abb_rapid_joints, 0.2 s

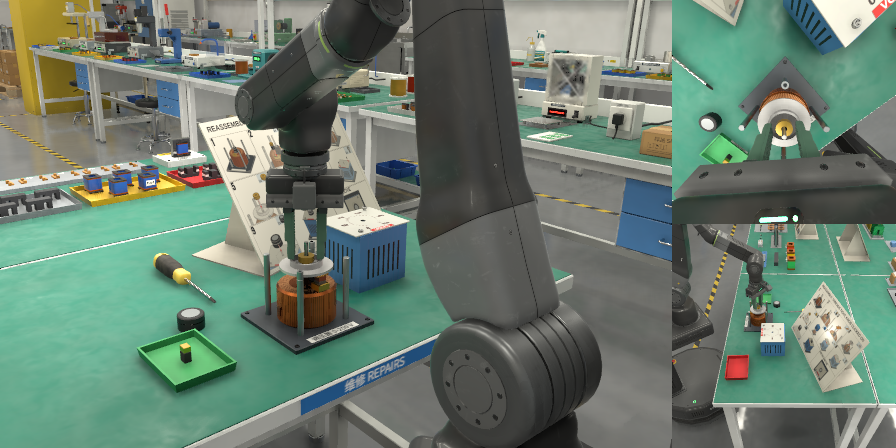R joints 37 25 94 0 61 38, 364 -307 119, 0 0 -100, -96 -27 0, 32. Torso joints 347. Base. Camera 86 553 469, 25 -91 -32, -96 -26 1
MoveAbsJ [36.5,24.6,94.0,-0.1,61.1,37.9], vmax, fine, tool0;
g_MoveTo 32.4;
Set_torso [347.4];
Set_base [0.0,0.0,0.0];

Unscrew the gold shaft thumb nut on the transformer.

MoveAbsJ [36.5,24.6,94.0,-0.1,61.2,65.6], vmax, fine, tool0;
Set_base [0.1,-0.1,0.0];
